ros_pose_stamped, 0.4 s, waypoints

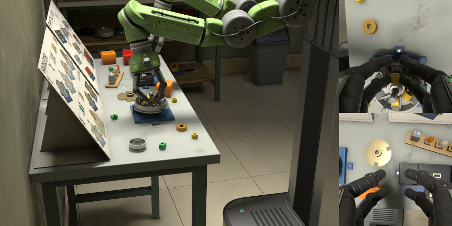R 529 -118 141, 34 3 -94, 8 -100 0, 30, tips 18 -23 146, 18 23 147, -18 23 146, -18 -23 147. L 559 158 69, -16 20 -97, 99 -1 -16, 10, tips 18 13 146, 18 -13 147, -18 -13 147, -18 13 146. Base. Camera 748 1464 605, -17 -90 -40, -98 19 -1
right_pose: {position: {x: 0.5292, y: -0.1176, z: 0.1407}, orientation: {x: -0.984, y: -0.038, z: -0.172, w: 0.008}}
right_gripper: {position: 0.0295}
right_thumb: {thumb_x: 0.0184, thumb_y: -0.0227, thumb_z: 0.1464}
right_index: {index_x: 0.0184, index_y: 0.0228, index_z: 0.1468}
right_middle: {middle_x: -0.0184, middle_y: 0.0232, middle_z: 0.1463}
right_ring: {ring_x: -0.0184, ring_y: -0.0232, ring_z: 0.1469}
left_pose: {position: {x: 0.5588, y: 0.1576, z: 0.0687}, orientation: {x: -0.710, y: -0.692, z: -0.015, w: 0.130}}
left_gripper: {position: 0.0100}
left_thumb: {thumb_x: 0.0184, thumb_y: 0.0133, thumb_z: 0.1465}
left_index: {index_x: 0.0184, index_y: -0.0127, index_z: 0.1467}
left_middle: {middle_x: -0.0184, middle_y: -0.0133, middle_z: 0.1467}
left_ring: {ring_x: -0.0184, ring_y: 0.0134, ring_z: 0.1464}
base: {forward: 0.0000, left: 0.0000, turn_left: 0.000}

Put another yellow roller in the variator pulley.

right_pose: {position: {x: 0.5287, y: -0.1175, z: 0.1410}, orientation: {x: -0.984, y: -0.038, z: -0.172, w: 0.008}}
right_thumb: {thumb_x: 0.0184, thumb_y: -0.0228, thumb_z: 0.1464}
right_index: {index_x: 0.0184, index_y: 0.0229, index_z: 0.1467}
right_middle: {middle_x: -0.0184, middle_y: 0.0233, middle_z: 0.1462}
right_ring: {ring_x: -0.0184, ring_y: -0.0233, ring_z: 0.1468}
left_pose: {position: {x: 0.5616, y: 0.1577, z: 0.0614}, orientation: {x: -0.712, y: -0.692, z: -0.021, w: 0.120}}
left_gripper: {position: 0.0104}
left_index: {index_x: 0.0184, index_y: -0.0130, index_z: 0.1468}
left_middle: {middle_x: -0.0184, middle_y: -0.0086, middle_z: 0.1449}
left_ring: {ring_x: -0.0184, ring_y: 0.0097, ring_z: 0.1458}
base: {forward: -0.0002, left: 0.0001, turn_left: 0.000}
